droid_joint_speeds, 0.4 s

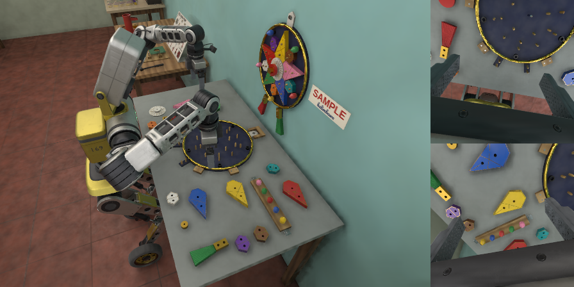R joints 5 126 21 104 -48 100 -141, 322 -358 289, 4 1 -100, 27 96 2, 110. L joints 142 8 -110 68 141 -101 56, 403 18 333, 0 0 -100, 0 -100 0, 110. Torso joints 288. Base. Camera 133 -909 900, 25 67 -70, 93 -36 0

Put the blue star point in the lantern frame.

[0.54, -0.18, -0.54, 0.10, -0.09, 0.02, 0.39, 0.00, 0.00, 0.00, 0.00, 0.00, 0.00, 0.00, 0.00, 0.00, -0.001, 0.000, 0.000, 0.000]
